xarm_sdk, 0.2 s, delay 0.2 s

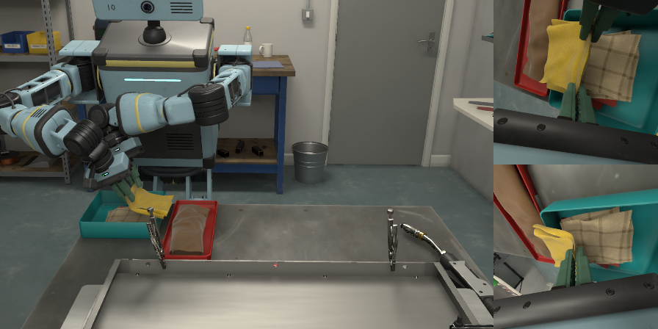R 463 -13 95, -28 39 -88, 3 -91 -42, 4. L 375 -14 97, 27 42 -86, 2 -90 -43, 4. Base. Camera 1651 335 659, -93 -3 -36, -3 100 1
right.set_servo_cartesian([463.0, -12.8, 95.5, -154.7, 13.9, 8.7])
right.set_gripper_position(31)
left.set_servo_cartesian([374.7, -14.3, 96.6, -153.3, -14.7, -5.9])
left.set_gripper_position(30)
base.move(0.0, 0.0, 0.0)

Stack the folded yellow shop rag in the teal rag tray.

right.set_servo_cartesian([463.9, -48.9, 74.9, -151.0, 13.6, 9.6])
right.set_gripper_position(7)
left.set_servo_cartesian([375.6, -50.3, 76.7, -150.3, -14.3, -6.6])
left.set_gripper_position(0)
base.move(0.1, -0.1, 0.0)
